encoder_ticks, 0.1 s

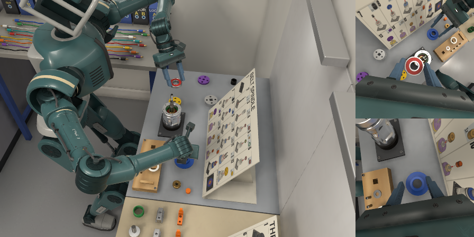R joints 93 54 -112 100 -65 52 -58, 456 -178 51, -1 50 -86, 100 1 0, 56. L joints 99 42 -86 128 -97 70 39, 395 48 206, 32 -38 -87, -76 -65 0, 48. Torso joints 372. Base. Camera 517 -911 1103, -8 65 -76, 99 13 1
3108,2668,775,3188,1312,2635,1387,56,3171,2531,1066,3506,940,2844,2495,48,372,0,0,2048

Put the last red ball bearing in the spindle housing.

3109,2668,775,3189,1312,2635,1388,56,3201,2438,1066,3477,937,2853,2563,38,372,0,0,2048
